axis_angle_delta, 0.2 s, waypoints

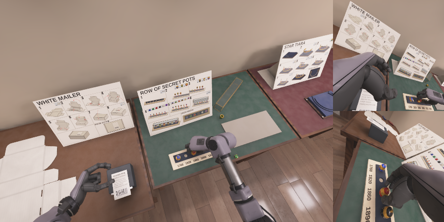R 390 -230 43, 0 0 -100, 49 87 0, 27, tips 15 26 125, 22 68 126, 5 68 125, -11 41 65, -27 38 59. L 369 172 236, 8 -90 -43, -96 -19 22, 48, tips 15 -15 124, 23 -78 125, 5 -78 125, -11 -40 66, -27 -38 59. Base. Head -17 60. Camera 223 -20 877, 47 -15 -87, -30 -96 0

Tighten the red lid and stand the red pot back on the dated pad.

right position: 0.0 0.0 0.0; gripper: 1.6; thumb: 0.0 0.7 -0.1; index: -0.1 -0.7 -0.1; middle: 0.0 -0.5 0.0; ring: 0.0 0.0 0.0; little: 0.0 0.0 -0.1
left gripper: 4.8; thumb: 0.0 0.0 0.0; index: 0.0 0.0 0.0; middle: 0.0 0.0 0.0; ring: 0.0 0.0 -0.1; little: 0.0 0.0 -0.1
base: 0.0 0.0 0.0
